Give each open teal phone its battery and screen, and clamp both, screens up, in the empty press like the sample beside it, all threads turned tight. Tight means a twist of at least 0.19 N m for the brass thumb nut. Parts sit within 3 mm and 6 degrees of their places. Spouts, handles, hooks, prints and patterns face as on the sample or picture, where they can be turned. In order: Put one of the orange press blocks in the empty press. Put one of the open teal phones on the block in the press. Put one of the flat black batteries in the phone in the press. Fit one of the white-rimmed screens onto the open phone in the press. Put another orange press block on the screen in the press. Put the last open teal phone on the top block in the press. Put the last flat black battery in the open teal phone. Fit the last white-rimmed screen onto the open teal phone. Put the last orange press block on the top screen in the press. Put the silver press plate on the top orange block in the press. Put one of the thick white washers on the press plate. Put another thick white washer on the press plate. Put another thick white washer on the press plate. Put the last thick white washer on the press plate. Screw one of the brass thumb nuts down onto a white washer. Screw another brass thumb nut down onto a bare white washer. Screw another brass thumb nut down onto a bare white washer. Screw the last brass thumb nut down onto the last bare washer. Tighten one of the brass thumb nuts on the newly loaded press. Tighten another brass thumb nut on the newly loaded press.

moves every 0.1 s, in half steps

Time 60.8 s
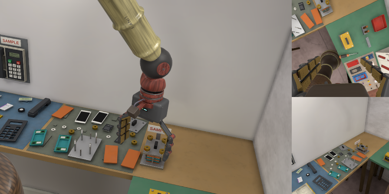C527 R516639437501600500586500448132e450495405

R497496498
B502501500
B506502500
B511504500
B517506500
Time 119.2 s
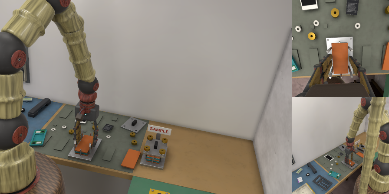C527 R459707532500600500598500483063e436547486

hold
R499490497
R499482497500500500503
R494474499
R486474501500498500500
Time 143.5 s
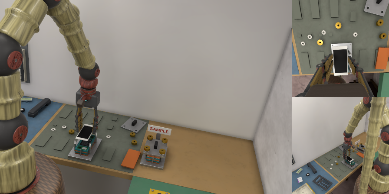C527 R458695537500600501599500483053e432542480

R507498474498502499500
R501496487
hold
R501496498
hold
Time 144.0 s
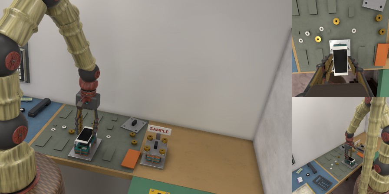C527 R459695534501600500598500482053e432541478

hold
hold
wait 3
R500500496
R500504496
R500510496
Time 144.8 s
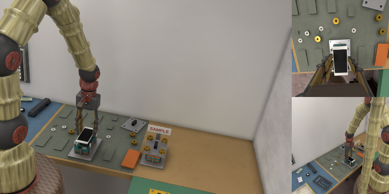C527 R459696534500600500598500482053e432542479

R501516498
R501522498
R501524498
R499522497
R499518497
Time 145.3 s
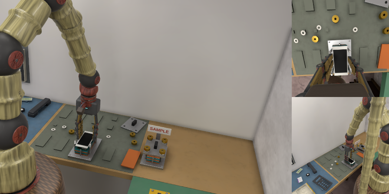C527 R459702534500600500598500482053e434545483

R500510496
R502504497500500500506
R501500498
hold
hold
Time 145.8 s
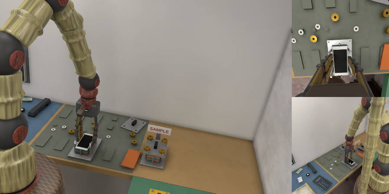C527 R459704534500600500598500482053e435546484

hold
hold
hold
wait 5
R508490495
R515484491502500501506
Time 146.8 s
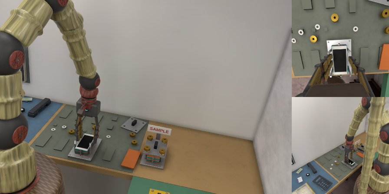C527 R460703534500600500598500482060e435546484

R528480484
R541480478500502500500
R557486472
R570494466500502500500
R583498460500504500500
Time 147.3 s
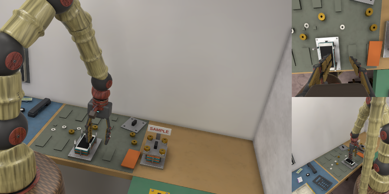C527 R474700527500600501598501480066e440544479

R592496458499504497500
R595496455499504497500
R594498454498504499500
R587500457498504499500
R577506463499504497500
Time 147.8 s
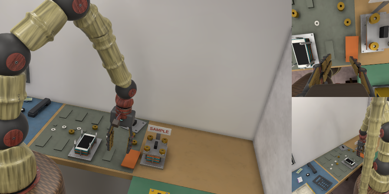C527 R498700516499600501597501477065e451546475

R563516470499504497500
R548526475
R531526484
R518518490
R508506495
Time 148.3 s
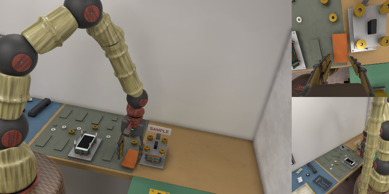C527 R508707512500600500597500476065e460551475

hold
hold
hold
hold
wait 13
R498502499
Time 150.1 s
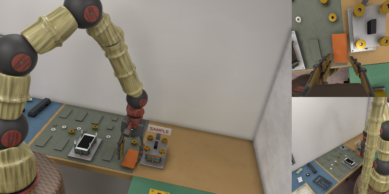C527 R508706512500600500597500476065e460551475

R498508499
R499518497
R499524497
R498522499
R498512499
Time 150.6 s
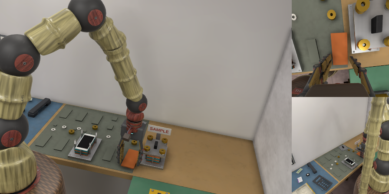C527 R509712512500600500597500476066e463554477

hold
R497498498
R498498499501502498489
hold
R498498499500500500500
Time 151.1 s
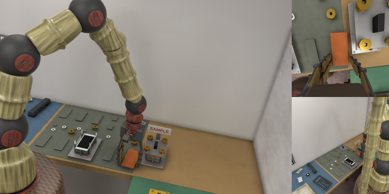C527 R508713512501600500597499475066e463555478

hold
hold
hold
R500496500500500500496
hold
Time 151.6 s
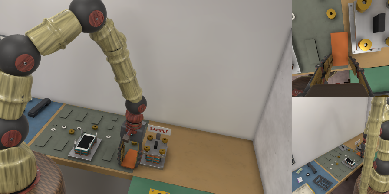C527 R508713512501600500597499475057e463555478

hold
hold
R494496499
R489494498500498500500
R486494501500494500500
R482494503500494500500
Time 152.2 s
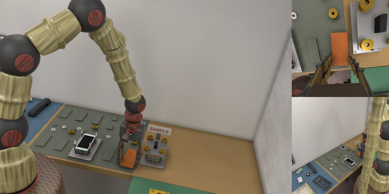C527 R507712512500600500597500477056e463554478

R483498501500494500500
R488500500500496500510
R493500500502498501509
hold
hold
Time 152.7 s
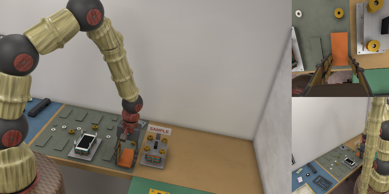C527 R504713513500600500598500480057e462554478

R499496497
hold
hold
R499496502
R500496507
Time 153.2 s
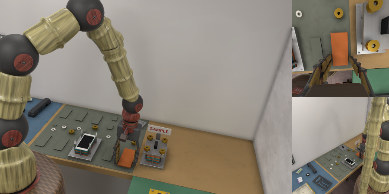C527 R505712513500600501598500480066e462554478

R502498515
R504498521
R504496524
R504496524
R501498517
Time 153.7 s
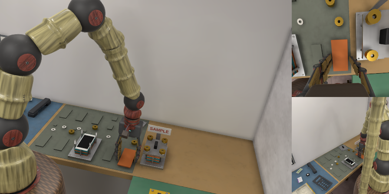C527 R506712519500600500598500480066e462555481

R499498509
hold
hold
R498496499501500498489
Re509500512
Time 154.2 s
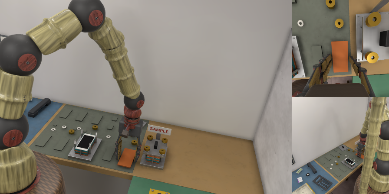C527 R506712519501600501598499480066e462556482

hold
hold
hold
R499498497
hold
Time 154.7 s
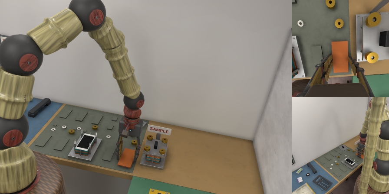C527 R506712519501600501598499480057e462555482

R498498499500500500496
R498498499
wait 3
R498490499
R498480499
R490462501
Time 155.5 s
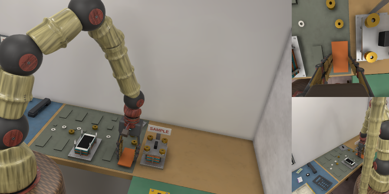C527 R506711520501600501598499480056e462554481

R480446502
R465434507
R449434511
R428448517499498502500
R411464518499498502500
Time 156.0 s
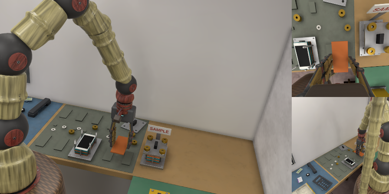C527 R495697522501600501598499480056e449545476

R399482523
R392492523502498501500
R395498522
R406498520501498503500
R422498516501498503500
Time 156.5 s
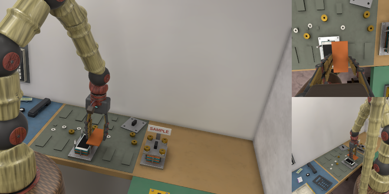C527 R468694528502600500598498482056e435541475

R439498512
R460498508
R476498504
hold
hold
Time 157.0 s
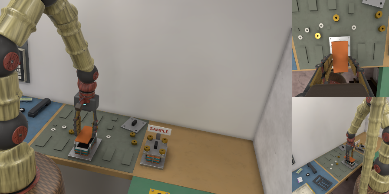C527 R458695530501600501598499482056e431540476

hold
R499496497
hold
hold
hold
hold
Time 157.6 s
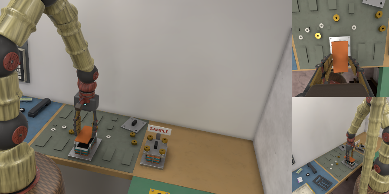C527 R458695530501600501598500482056e431540476

hold
hold
hold
R502498497
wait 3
R502500497
R502502497500498500500
R502510497
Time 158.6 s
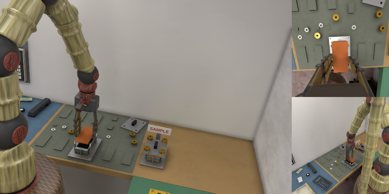C527 R459695530501600501599500483056e431540476

R501514498500500500500
R499522497
R499524497
R499524497
R501516498
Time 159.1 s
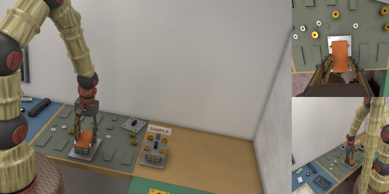C527 R458702530500600500599500483056e434543481

R501510498
R502506497500500500510
R500502496500500500506
hold
hold
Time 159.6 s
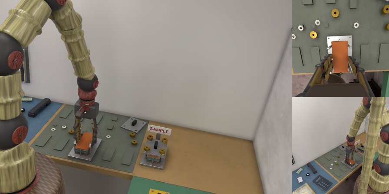C527 R459704530501600500599500483060e434545482

hold
hold
hold
hold
R503490499
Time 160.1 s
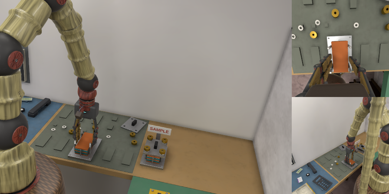C527 R459704530501600500599500483062e434545482

R505478503500500500460
R512462512500502500500
R521446522500504500500
R538434537500506500500
R549430551500508500500
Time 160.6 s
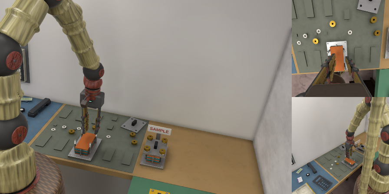C527 R465691537501600500598499480031e433541479

R561440565500508500500
R569456575500510500500
R576476579500512500500
R575488581500512500500
R575498581501512498500
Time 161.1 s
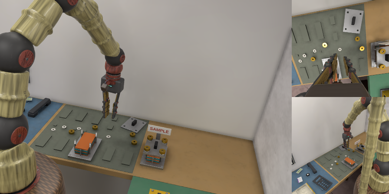C527 R483684558500600499595500470023e441545488

R575504581503512499500
R577518580503512499500
R576536579501510498500
R571556576501510498500
R565568570503510499500
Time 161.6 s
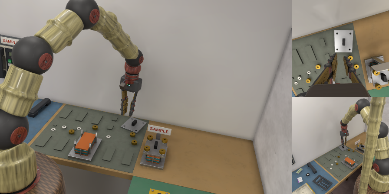C527 R503693579500600499592500461023e455561505

R554566557504508498500
R540558541504506498500
R527538526504504498500
R515522514
R506508506501502498500
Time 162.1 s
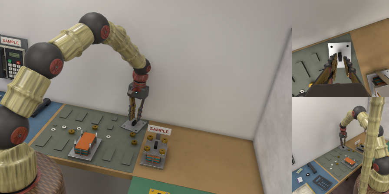C527 R511705588500600500590500457023e463576515

hold
hold
hold
hold
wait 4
R499502497
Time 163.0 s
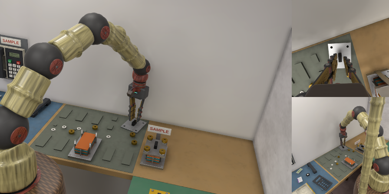C527 R511705589500600500590500456022e463576515

R499508497
R499516497
R500522500
R499520497
R499512497
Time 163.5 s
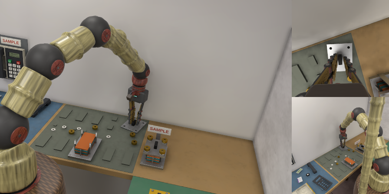C527 R511711589500600500590500456022e464579517

hold
hold
R499496497500500500486
hold
R501498498
hold
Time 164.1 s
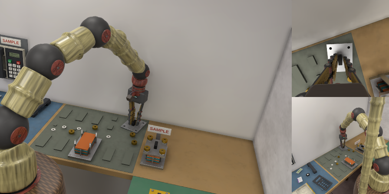C527 R511711589500600500590500456019e464580517

hold
hold
hold
hold
hold
R499496497502500501492
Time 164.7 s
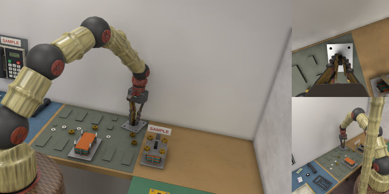C527 R511711589500600500590500456013e464580517

hold
hold
R499496497501500498500
hold
hold
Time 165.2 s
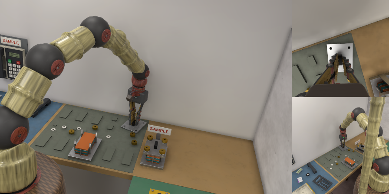C527 R511711589501600500590500456013e464579517

hold
R499490497
R497480493500498500500
R488460485
R478444475500496500500
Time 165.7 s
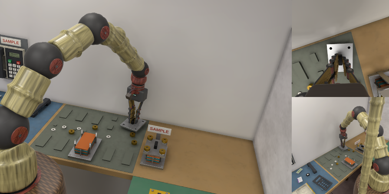C527 R509706587501600501590500457013e463576515

R464430459500494500500
R452428445500494500500
R440440433499492502500
R432458423499490502500
R428476418499488502500
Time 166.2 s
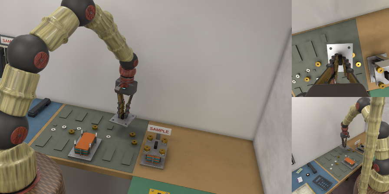C527 R495692571501600502593499464013e452558502

R426488415499488502500
R424496414496490502500
R424498414497490501500
R426498415499488502500
R426496415499488502500
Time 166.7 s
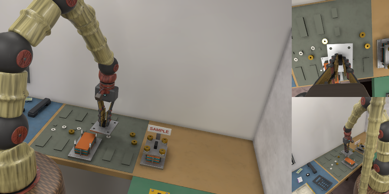C527 R475692549501600501597499474013e440546488

R430496422499490502500
R436496428499490502500
R448498440499492502500
R461498453499494502500
R475496468499496502500
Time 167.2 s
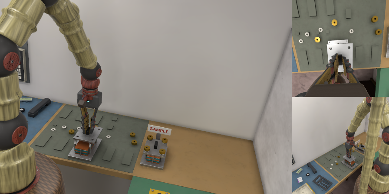C527 R460692533501600501598499481013e432540476

R484496481
hold
R499496494
hold
hold
hold
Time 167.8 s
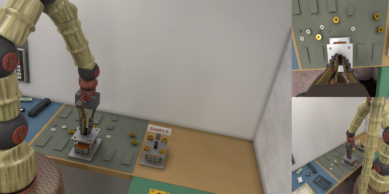C527 R459692532500600501598500482013e430540475

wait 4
R499498497500498500500
hold
R501500498500498500500
R501502498
R501506498
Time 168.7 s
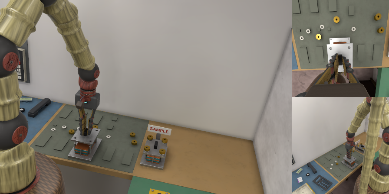C527 R459693532500600501599500483013e431540475

R499508497
R499512497
R499514497
R501514498
R501512498
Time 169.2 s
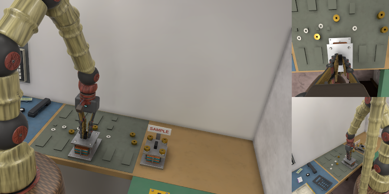C527 R459698532500600500599500483013e432542478

R502510497
R500506496
R499504497
hold
R501498498
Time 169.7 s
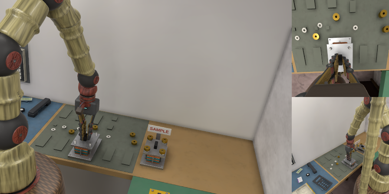C527 R459700532500600500599500483013e433543480

hold
hold
R502498497500500500510
hold
R499498497
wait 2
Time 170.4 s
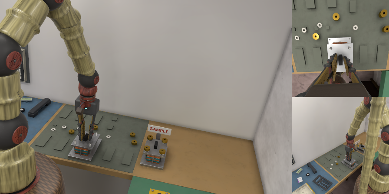C527 R459700532500600500599500483023e433543480

hold
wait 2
R501488498
R501478498500500500505
R496460502501498498500
R488446509500496500500
